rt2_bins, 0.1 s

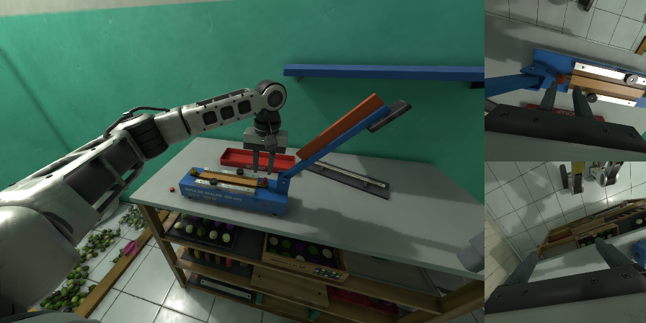R 319 -250 220, 0 0 -100, 0 100 0, 110. L 506 125 139, 0 0 -100, -14 99 0, 30. Base. Camera 122 33 429, 77 32 -56, 38 -93 0

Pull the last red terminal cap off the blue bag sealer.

0 128 128 128 128 128 128 0 128 127 124 128 128 128 185 128 128 128
